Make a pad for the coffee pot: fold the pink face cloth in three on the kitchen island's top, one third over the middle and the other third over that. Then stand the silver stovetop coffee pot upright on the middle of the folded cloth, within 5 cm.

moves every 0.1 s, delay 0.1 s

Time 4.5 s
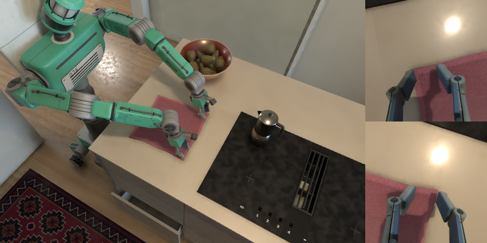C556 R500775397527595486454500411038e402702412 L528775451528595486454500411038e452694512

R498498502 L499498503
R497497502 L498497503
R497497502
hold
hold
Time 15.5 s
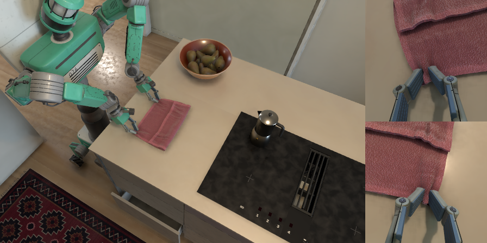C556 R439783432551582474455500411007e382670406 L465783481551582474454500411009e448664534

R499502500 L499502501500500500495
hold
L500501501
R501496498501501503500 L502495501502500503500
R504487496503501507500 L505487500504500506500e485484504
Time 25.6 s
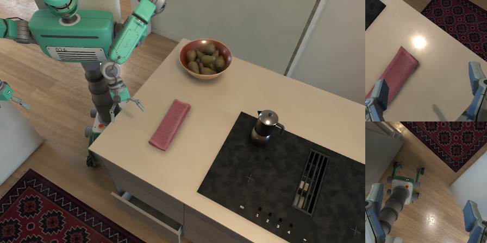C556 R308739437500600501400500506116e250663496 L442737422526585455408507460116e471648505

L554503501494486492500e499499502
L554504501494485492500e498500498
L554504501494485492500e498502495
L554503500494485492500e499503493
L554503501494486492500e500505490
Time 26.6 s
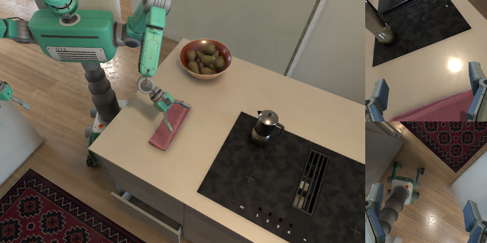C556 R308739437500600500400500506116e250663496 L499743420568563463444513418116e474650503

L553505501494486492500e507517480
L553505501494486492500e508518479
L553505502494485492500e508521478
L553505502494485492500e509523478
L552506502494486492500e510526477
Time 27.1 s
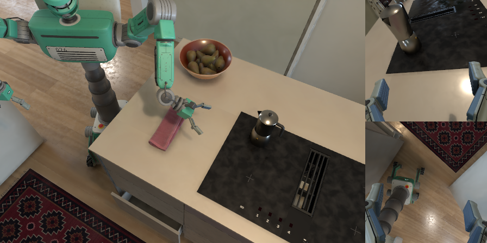C556 R308739437500600500400500506116e250663496 L528746420584550477469510406116e478658494

L552506501494486492500e511528477
L552507502494486492500e512531477
L549508502494487492500e512533478
L546507502495488493500e511534480
L540507501497493496500e512529487
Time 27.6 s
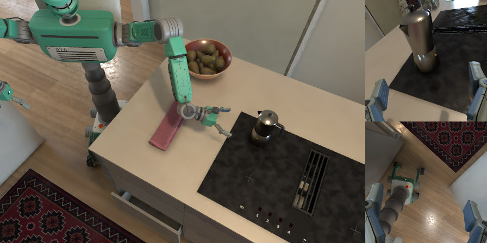C556 R308739437500600500400500506116e250663496 L555751420593537495494502400116e484672484

L531505501e512522493
L518502502
hold
L498498501
hold
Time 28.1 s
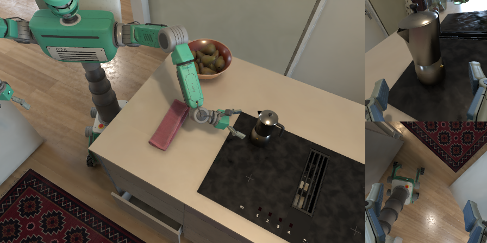C556 R309739437500600500400500506116e250663496 L567753420594535498498500400116e489680481

hold
hold
L498498501
L498498500
L498498500
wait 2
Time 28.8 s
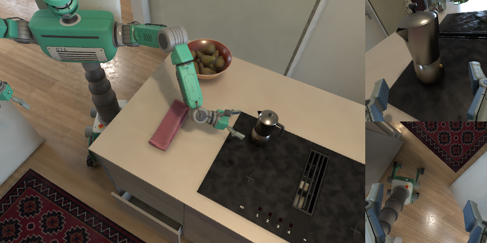C556 R308739437500600501400500506116e250663496 L566754419594535498498500400116e488680481

L507500502
L516502502
L525503502499499500500
L528502502
L530501502500500499500
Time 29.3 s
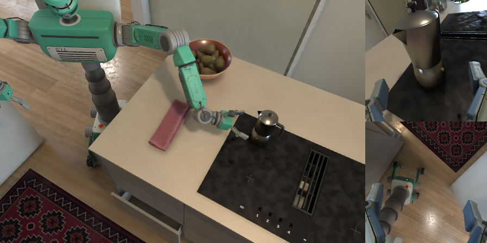C556 R308739437500600500400500506116e250663496 L572755419594535498498500400116e491684481

L530500502500500499500
L528499502e512522500
L525498502500500500494e512521501
L520498502
L515497502499501499460
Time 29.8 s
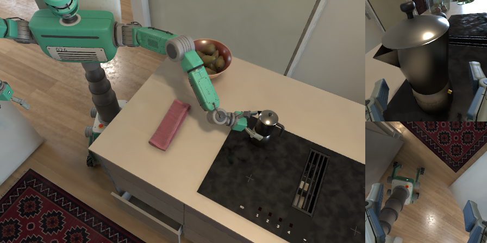C556 R308739437500600500400500506116e250663496 L588756419594534499499500400116e497693481

L508497501499501499460
L504497501500500500460
L500498501500500500460
L499498502500500500490
L499498502500500500490
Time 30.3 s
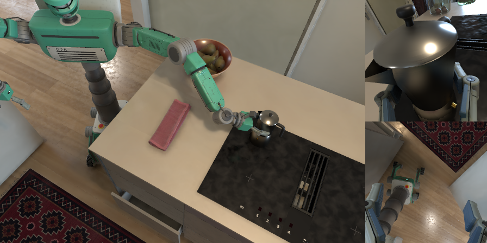C556 R308739437500600500400500506116e250663496 L593756419594534499499500400077e498697481

L499498502500500500490
hold
L499497502
L499495502
L499491502
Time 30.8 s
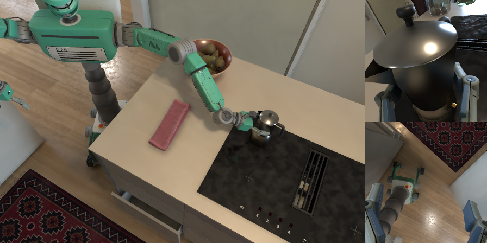C556 R308739437500600501400500506116e250663496 L593756419594534499499500400077e498697481

L498485502
L497479502
L497475501
L497473501
L497481502
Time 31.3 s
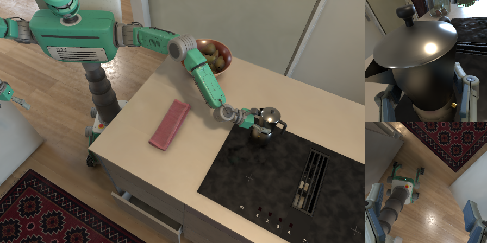C556 R309739437500600501400500506116e250663496 L594750419594534499499500400077e498693483

L497490502
hold
hold
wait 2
L497495502
L497494503
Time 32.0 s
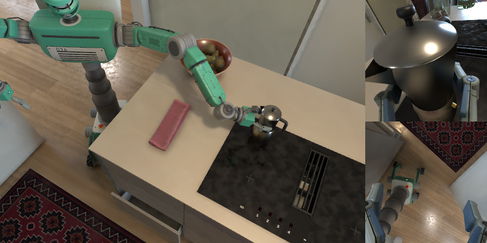C556 R309739437500600501400500506116e249663496 L593747419594534499499500400077e498691483

hold
hold
L497496502
hold
L492495503
L481493505500499499500e497493501
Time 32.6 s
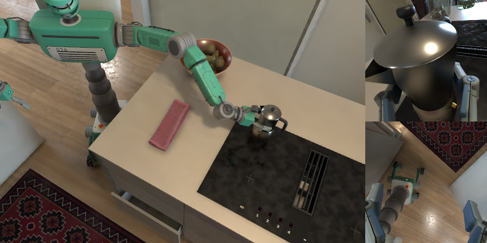C556 R309739437500600501400500506116e249663496 L593747419594534499499500400077e498690484

L468490507
L459489509500498500500
L453489510500497500500
L448491510500497500500
L446492510500497500500e482479500
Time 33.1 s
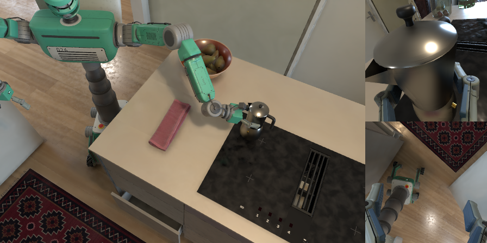C556 R309739437500600501400500506116e249664496 L578744422594534501501500400077e492679486

L445492511499497500500e482481500
L445492512499496500500e480483498
L445493511500496499500e478484496
L445493510500497499500e478486495
L445494510500497500500e478487495
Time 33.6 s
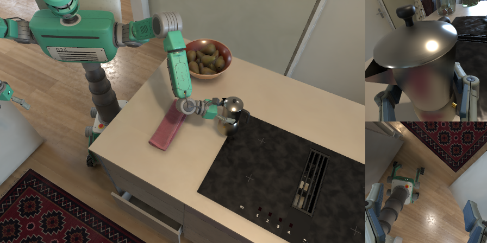C556 R308739437500600501400500506116e250664496 L550742428594534506506499400077e482666487

L445494511500497500500e477489495
L445495512500497500500e477491494
L445496511500497500500e476492493
L445496511500496500500e475494492
L445497511500496500500e475495491
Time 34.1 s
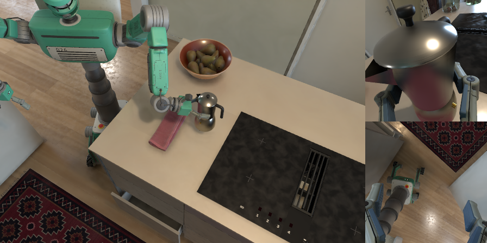C556 R308739437500600501400500506116e250663496 L522740433594534510511500401077e470659487

L445498511500497500500e475497491
L446500511500497499500e474498490
L447503511e474501488
L452507510500498500500
L461514508
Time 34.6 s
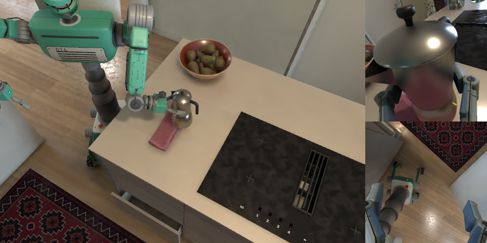C556 R308739437500600501400500506116e250663496 L495741439593533514516499401077e456656484

L473519507
L485521504e493515483
L494518502
L499514501
L499509502
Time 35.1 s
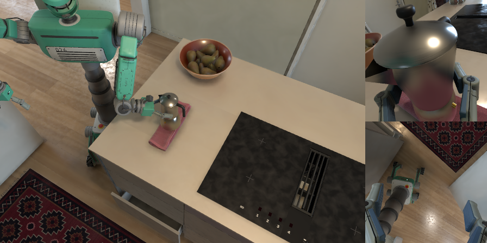C556 R308740437500600501400500506116e250663496 L483751441593534516517499401077e450661477

L499505502
L499502502
hold
hold
hold
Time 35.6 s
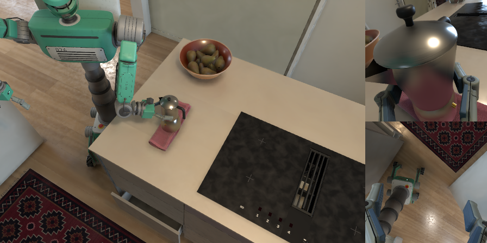C556 R308739437500600500400500506116e250663496 L483755441593534515517499401077e449663474

L499500501501500501535
hold
L499500502500500500500
hold
hold
hold
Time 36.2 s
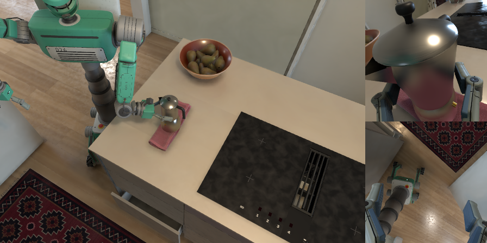C556 R308739437500600501400500506116e250663496 L483755441593534515517499401097e449664474

hold
L500498501
L496498500
L489498499
L480497497e491503496
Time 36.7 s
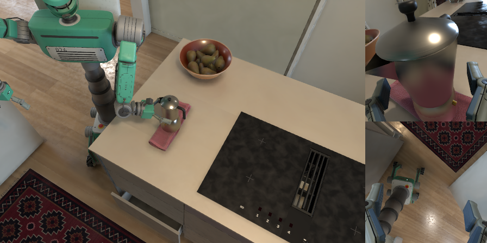C556 R308739437500600501400500506116e250663496 L482755441593534516517499401113e448663474

L473495496500500501500e488502496
L468492495500500502503e486500498
L465488495499500502500e484497500
L465484495499500503500e485496502
L468482495499500503500e487494504
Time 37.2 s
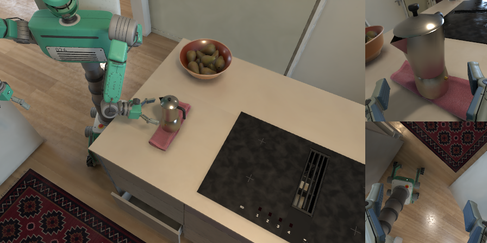C556 R308739437500600501400500506116e250663496 L466752439592536515516499401116e442663474

L473482496500500503500e489495504
L478483497500500502500e492495504
L485486499500500502500
L493492500
hold
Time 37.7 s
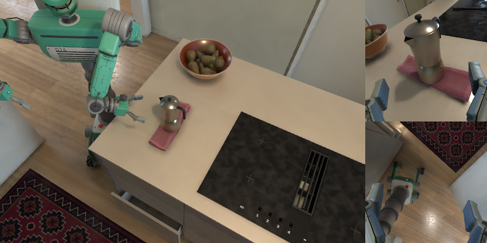C556 R308739437500600501400500506116e250663496 L454744437590541515516500401115e437659477

hold
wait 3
L502500501
L504501501
hold
hold
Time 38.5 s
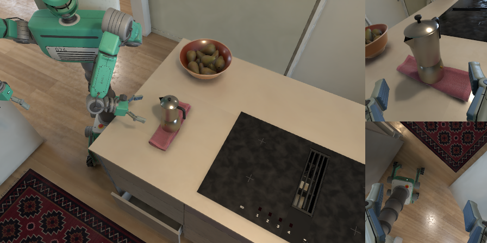C556 R308739437500600501400500506116e250663496 L455744436590541515516500401115e437659477

hold
hold
hold
hold
hold
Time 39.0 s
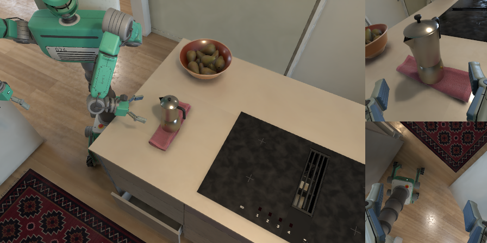C556 R308739437500600501400500506116e250663496 L455744436590541515516500401116e437659477

hold
hold
hold
